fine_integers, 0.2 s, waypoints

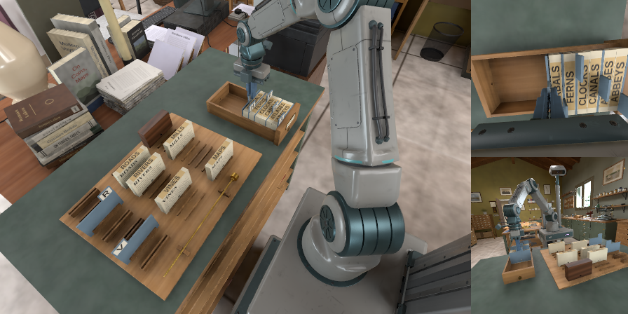R 479 -366 106, -3 0 -100, -100 3 3, 3. Base. Camera 156 260 697, 32 -50 -81, -86 -52 -2
47884,-36605,10585,21690,-22420,-352,298,0,0,0

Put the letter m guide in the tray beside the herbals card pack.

47621,-36567,10571,21977,-22717,366,0,14,-5,1
